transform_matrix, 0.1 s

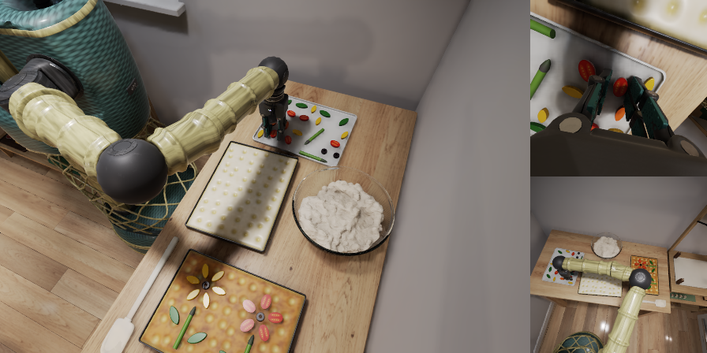R 683 -7 30, 1 0 -100, -99 13 -1, 32. Camera 836 -698 802, -15 54 -83, 98 22 -4
matrix: -0.127 -0.992 0.008 0.683 -0.992 0.127 0.001 -0.007 -0.002 -0.008 -1.000 0.030; gripper: 0.032

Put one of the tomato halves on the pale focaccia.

matrix: -0.127 -0.992 0.008 0.683 -0.992 0.127 0.001 -0.007 -0.002 -0.008 -1.000 0.025
